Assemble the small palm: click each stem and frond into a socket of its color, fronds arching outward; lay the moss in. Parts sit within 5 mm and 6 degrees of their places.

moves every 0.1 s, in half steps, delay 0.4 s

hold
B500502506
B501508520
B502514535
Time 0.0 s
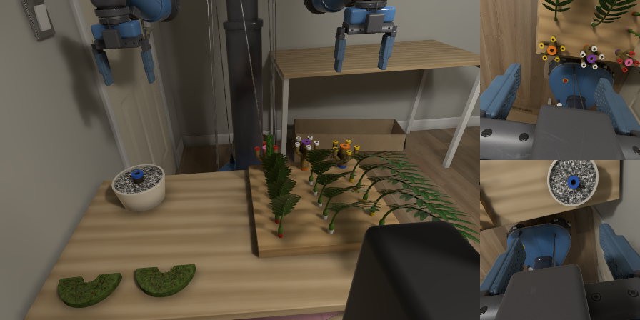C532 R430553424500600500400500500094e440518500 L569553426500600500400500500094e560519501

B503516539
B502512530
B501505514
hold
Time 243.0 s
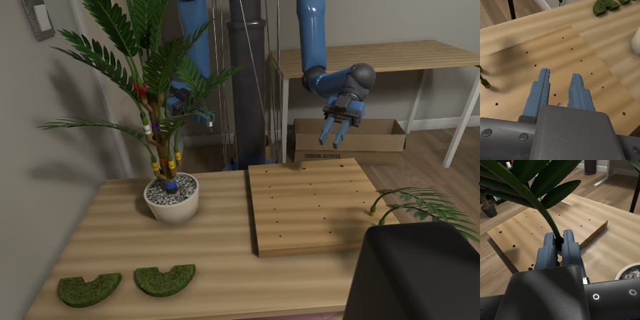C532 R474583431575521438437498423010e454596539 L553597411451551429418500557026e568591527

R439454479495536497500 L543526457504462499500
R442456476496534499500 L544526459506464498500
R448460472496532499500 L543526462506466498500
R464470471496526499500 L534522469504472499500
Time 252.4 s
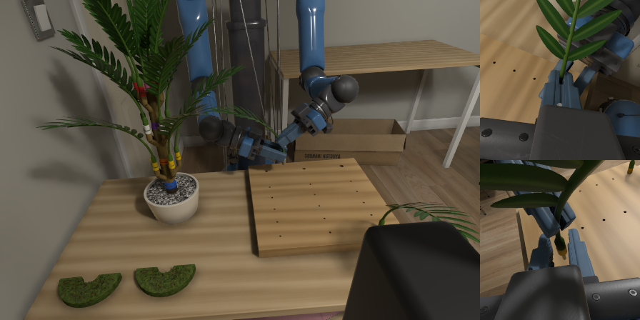C532 R528616431592534482481501402022e459593520 L522605430421556476471501596004e564590522

hold
hold
hold
L501498502500500500514
hold
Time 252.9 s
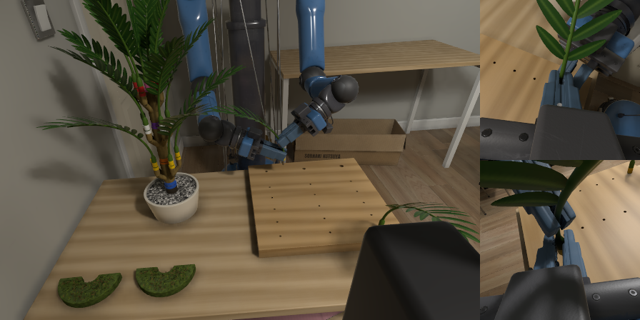C532 R527616431592534482481501402011e459593520 L522605430421556476471501596004e564590522

hold
R500500500
hold
L500500500
L502498501500500500540
L516486505498500501540
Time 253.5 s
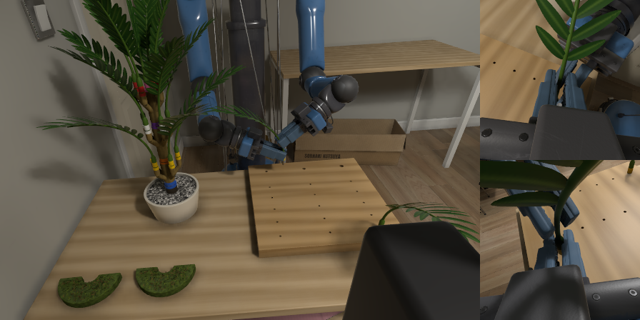C532 R527616431592534482481501402010e459593520 L522605431421556476471501596018e564590523

L530470510499500502540
L535454510498500507529
L532444509497500509500
L530432510498500513500
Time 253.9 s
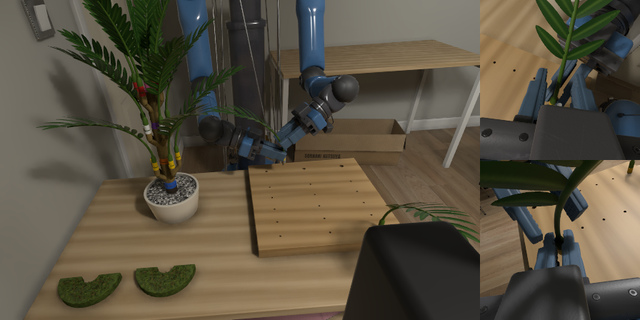C532 R527616431592534482481501402010e459593520 L522604431421556476471501596039e564590523

L526424509496502516500
L521432506496502514500
L516446505495500512500
L509470503498500507500
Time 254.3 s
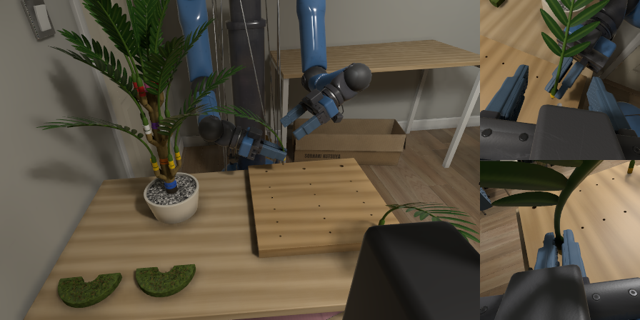C532 R527616431592534482481501402010e459593520 L530594433418551474471501596076e567590523

hold
hold
hold
R477502513499508496500 L510508484500490500500
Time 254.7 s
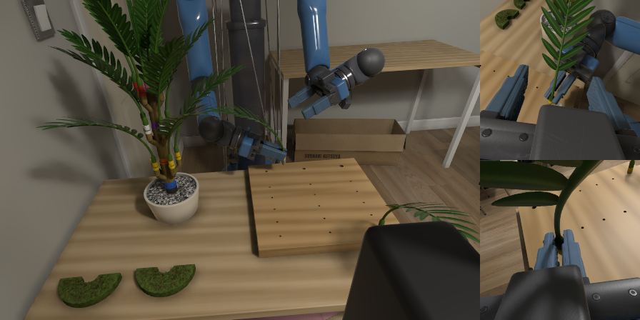C532 R527616431592534482481501402010e459593520 L534580434413542473471501596076e570589521

R451504525500514494500 L521516466501480498460
R425500527500518492500 L530524455501470496460
R405492523499522490500 L536528447503464495460
R396482515500522492500 L541532442503462495500
R397470506500518494500 L542532439503462495460
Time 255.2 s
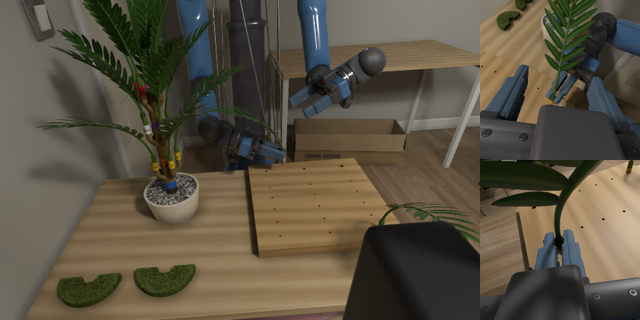C532 R526616432592533480478501402010e458594523 L535581433414542471469501595076e570589521

R401460497501516496500 L542532439503460495473
R403452492501516498500 L542532439503460495500
R406446487502516499500 L541532442505460496500
R408442480502514501500 L541530443505460496500
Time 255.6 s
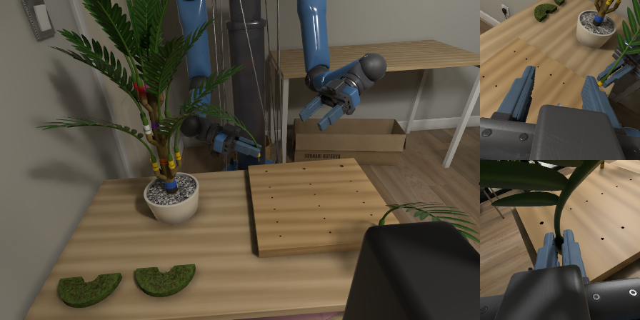C532 R506614437590527466464503407010e455596537 L543587422425545452446501584053e570590522

R408442474502512501500 L543530443503462495500
R408446467502510499500 L543532443503462497500
R407456462502510499500 L543532443505460496500
R405464456499510498500 L543530443505460496500
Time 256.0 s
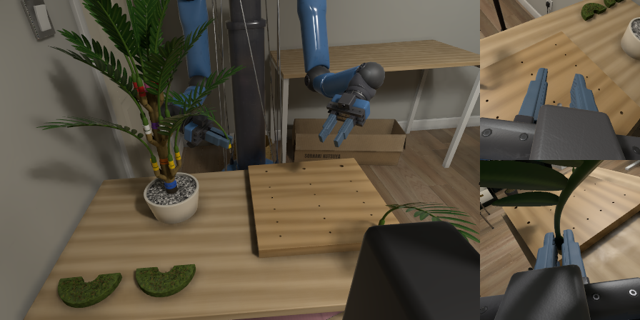C532 R484604436586526455452505412010e454596539 L552594408443549434424500565026e569589522

R405472449499508496500 L542530445506460498500
R406478447499508496500 L542530447506460498500
R410484446499508496500 L542530447506462498500
R419490445497508497500 L541528450504464499500
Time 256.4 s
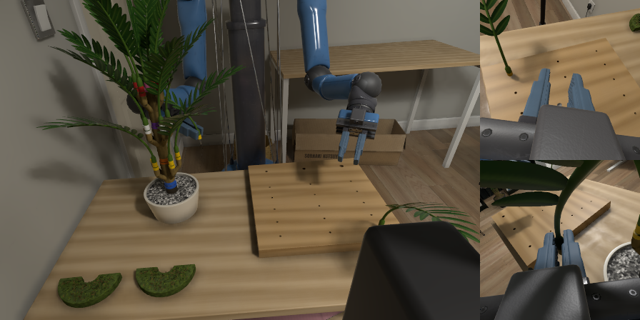C532 R464593429582527449445506416010e449595530 L561601396466552422409500541026e569588518

R444494452497506497500 L532524461504470499500
R469498461 L523516472504478499500
R499502469 L514508485502488499500
R520504475500502500500
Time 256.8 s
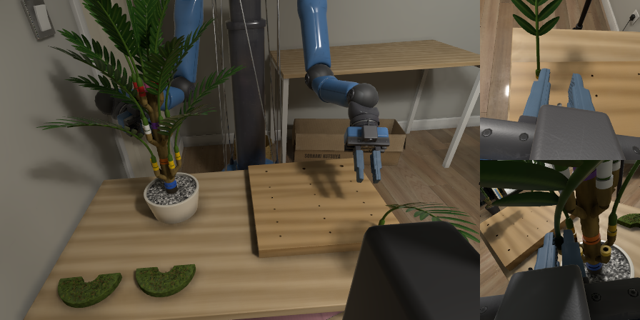C532 R443588418579523444441507420010e439591517 L571608384490556418401500513026e568584511

R519504488
hold
hold
hold
